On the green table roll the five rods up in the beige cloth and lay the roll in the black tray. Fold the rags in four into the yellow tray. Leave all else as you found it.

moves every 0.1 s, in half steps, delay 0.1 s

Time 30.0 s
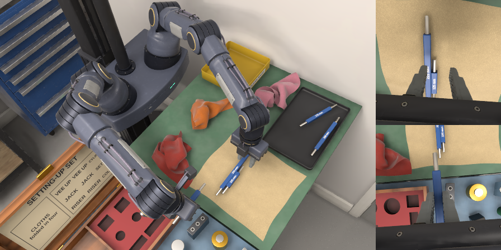C557 R474736336523593530578500438013e407673377 L520762382494599492574499433036e489688455

L575496558508510490500
L576494559508510490500
L573496559508512490500
L570496558506512491500
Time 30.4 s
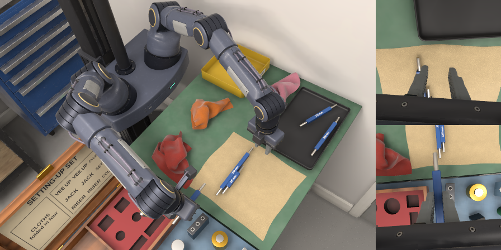C557 R474736336523593530578500438013e407673377 L536762393500600498568498427033e495686459

L572496557506510491500
L572496557508510490500
L573496559508512490500
L572496557508512490500
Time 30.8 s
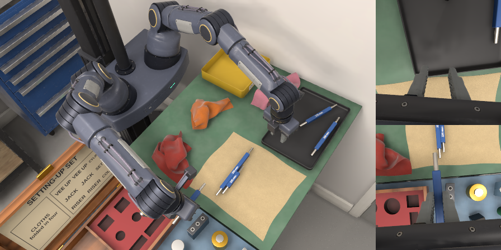C557 R474736336523593530578500438013e407673377 L551761404506600503562498422033e500686463

L572496557508510490500
L571496555508510490500
L572496557506510491500
L569498556506510491495
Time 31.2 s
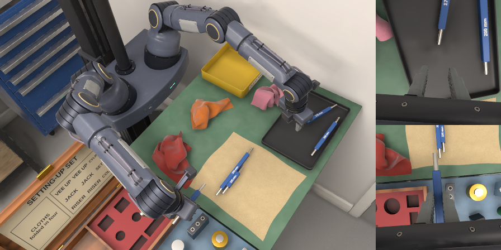C557 R474736336523593530578500438013e407673377 L566761415513599508556499417033e505687467

L559506548506508494500
L552512539504506495500
L538520528502504496500
L529524520
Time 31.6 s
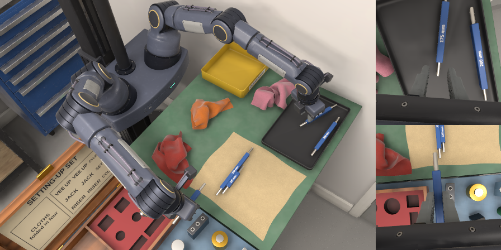C557 R474736336523593530578500438013e407673377 L578762424517598510551500414028e510691470

L517520513
L511514510
hold
L499502503
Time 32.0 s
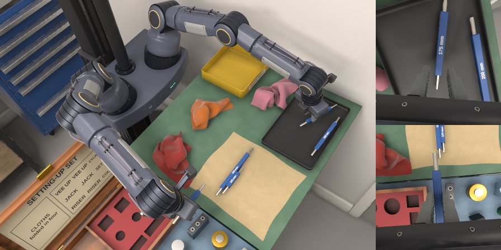C557 R474735336523593530578500438013e407673377 L582766426518598511551500414028e512696471

hold
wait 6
L498502504
L498508504
L498514504
